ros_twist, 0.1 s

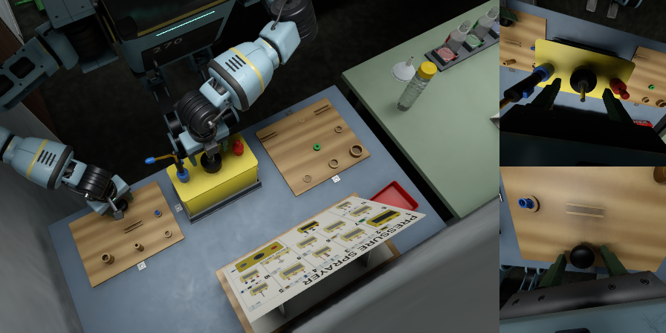R 387 -394 39, 0 2 -100, 33 -95 -2, 64. L 470 -103 259, -1 0 -100, 0 100 0, 78. Base. Camera 895 -215 1141, -35 20 -92, 49 87 0

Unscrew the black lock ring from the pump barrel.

right_twist: {linear: {x: 0.003, y: 0.004, z: 0.088}, angular: {x: 0.00, y: 0.00, z: 0.00}}
right_gripper: {position: 0.064}
left_twist: {linear: {x: 0.003, y: 0.004, z: -0.030}, angular: {x: 0.00, y: 0.00, z: -0.70}}
left_gripper: {position: 0.070}
cmd_vel: {linear: {x: 0.000, y: 0.000}, angular: {z: 0.00}}
